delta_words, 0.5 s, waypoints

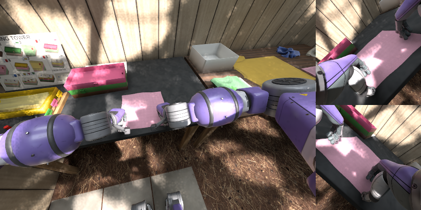R 25 466 282, 6 100 3, -32 -1 95, 40, tips 15 19 124, 21 74 125, 4 75 125, -13 75 122. L -173 466 252, -6 100 2, 1 2 -100, 40, tips 15 -19 124, 21 -74 126, 4 -75 125, -13 -75 122. Base. Camera 481, 0 78 63, 100 0 0

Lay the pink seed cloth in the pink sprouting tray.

R down 3 tipaway 0 close 20t500506501i500497500m500495500r500496500 L left 1 down 3 tipaway 0 close 10t500496500i500505500m500505500r500505500 B500500500
